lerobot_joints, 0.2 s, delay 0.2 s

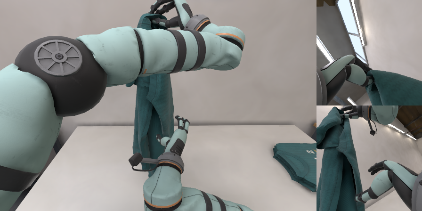R joints 45 15 -54 121 -8 -124 153, 471 -33 1229, 93 24 -26, 35 -75 56, 69, tips 13 -1 104, 18 81 105, 4 80 105. L joints 129 9 -100 51 73 -140 123, 557 6 1530, 53 83 -15, -27 0 -96, 1, tips 11 -28 105, 18 -41 105, 3 -42 107. Torso joints 363. Base. Head 0 28. Camera 99 -1 1521, 87 0 -49, 0 -100 0
{"right_j1.pos": 45.0, "right_j2.pos": 15.0, "right_j3.pos": -53.8, "right_j4.pos": 121.4, "right_j5.pos": -8.1, "right_j6.pos": -124.3, "right_j7.pos": 152.7, "right_grip.pos": 86, "right_thumb_x.pos": 12.9, "right_thumb_y.pos": -1.1, "right_thumb_z.pos": 104.4, "right_index_x.pos": 17.7, "right_index_y.pos": 80.8, "right_index_z.pos": 105.2, "right_middle_x.pos": 3.6, "right_middle_y.pos": 80.1, "right_middle_z.pos": 105.2, "left_j1.pos": 129.3, "left_j2.pos": 9.0, "left_j3.pos": -100.1, "left_j4.pos": 51.1, "left_j5.pos": 73.0, "left_j6.pos": -139.9, "left_j7.pos": 122.5, "left_grip.pos": 1, "left_thumb_x.pos": 11.1, "left_thumb_y.pos": -28.1, "left_thumb_z.pos": 105.4, "left_index_x.pos": 18.0, "left_index_y.pos": -41.2, "left_index_z.pos": 105.2, "left_middle_x.pos": 3.3, "left_middle_y.pos": -42.2, "left_middle_z.pos": 107.0, "t1.pos": 363.4, "forward.pos": 0.0, "left.pos": 0.0, "turn_left.pos": 0.0, "pan.pos": -0.1, "tilt.pos": 28.0}

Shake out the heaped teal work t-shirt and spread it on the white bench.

{"right_j1.pos": 46.2, "right_j2.pos": 13.7, "right_j3.pos": -51.3, "right_j4.pos": 111.4, "right_j5.pos": -12.2, "right_j6.pos": -114.0, "right_j7.pos": 152.2, "right_grip.pos": 86, "right_thumb_x.pos": 13.0, "right_thumb_y.pos": -1.7, "right_thumb_z.pos": 104.1, "right_index_x.pos": 17.6, "right_index_y.pos": 80.6, "right_index_z.pos": 104.9, "right_middle_x.pos": 3.6, "right_middle_y.pos": 80.4, "right_middle_z.pos": 105.2, "left_j1.pos": 129.4, "left_j2.pos": 9.1, "left_j3.pos": -100.1, "left_j4.pos": 51.2, "left_j5.pos": 73.0, "left_j6.pos": -140.0, "left_j7.pos": 122.5, "left_grip.pos": 0, "left_thumb_x.pos": 16.1, "left_thumb_y.pos": -62.0, "left_thumb_z.pos": 89.4, "left_index_x.pos": 14.8, "left_index_y.pos": -19.7, "left_index_z.pos": 93.4, "left_middle_x.pos": 4.5, "left_middle_y.pos": -28.9, "left_middle_z.pos": 99.2, "t1.pos": 363.0, "forward.pos": 0.0, "left.pos": 0.1, "turn_left.pos": 0.0, "pan.pos": -0.1, "tilt.pos": 27.9}
